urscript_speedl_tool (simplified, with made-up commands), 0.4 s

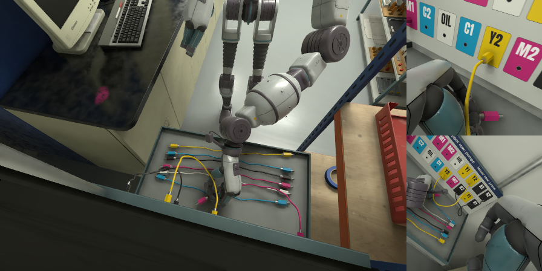R -62 404 510, -31 95 1, -24 -7 -97, 17, tips 24 32 133, 26 84 135, 8 54 92. L -26 715 132, -60 71 -37, -51 1 86, 0, tips 27 -46 134, 28 -63 136, 9 -56 79. Base. Camera 1539, -7 88 46, 100 7 0

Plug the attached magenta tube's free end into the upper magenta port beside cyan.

right: speedl(in_tool([0.000, 0.000, 0.000, 0.00, 0.00, 0.00]), a=5)
right: rq_move(218)
right: set_thumb([0.000, 0.000, 0.000])
right: set_index([0.000, 0.000, 0.000])
right: set_middle([0.000, 0.000, 0.000])
left: speedl(in_tool([-0.027, 0.021, -0.031, 0.00, 0.02, -0.06]), a=5)
left: rq_move(254)
left: set_thumb([0.000, 0.000, 0.000])
left: set_index([0.000, 0.000, 0.000])
left: set_middle([0.000, 0.000, 0.000])
set_base([0.000, 0.000, 0.000])
